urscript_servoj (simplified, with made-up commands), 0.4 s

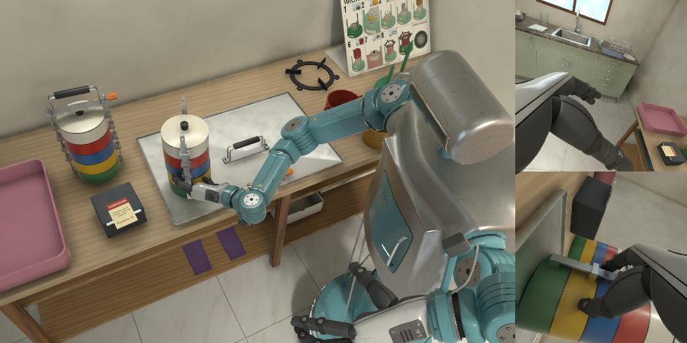R joints 57 22 -70 85 -30 -99 25, 608 -274 100, 18 -92 -34, 97 11 22, 69, tips 24 25 126, 21 103 125, 5 115 124. L joints 31 112 23 112 113 -62 92, 435 318 546, 44 -72 -54, -82 -57 10, 96, tips 15 12 123, 21 -106 124, 4 -106 125. Torso joints 273. Base. Camera 596 560 1137, -12 -62 -77, -99 15 4
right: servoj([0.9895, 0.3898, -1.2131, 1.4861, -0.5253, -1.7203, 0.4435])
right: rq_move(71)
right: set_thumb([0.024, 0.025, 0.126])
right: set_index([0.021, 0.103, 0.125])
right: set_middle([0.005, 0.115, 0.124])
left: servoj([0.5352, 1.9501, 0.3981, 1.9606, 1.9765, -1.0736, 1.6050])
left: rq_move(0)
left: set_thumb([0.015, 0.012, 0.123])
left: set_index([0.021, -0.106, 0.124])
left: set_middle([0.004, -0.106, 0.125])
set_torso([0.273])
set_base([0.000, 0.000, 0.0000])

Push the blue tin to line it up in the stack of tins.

right: servoj([1.0058, 0.3251, -1.2163, 1.4404, -0.5409, -1.7348, 0.4327])
right: rq_move(99)
right: set_thumb([0.024, 0.033, 0.124])
right: set_index([0.021, 0.105, 0.124])
right: set_middle([0.004, 0.108, 0.125])
left: servoj([0.5368, 1.9487, 0.3975, 1.9608, 1.9761, -1.0748, 1.6048])
set_base([0.000, 0.000, 0.0001])
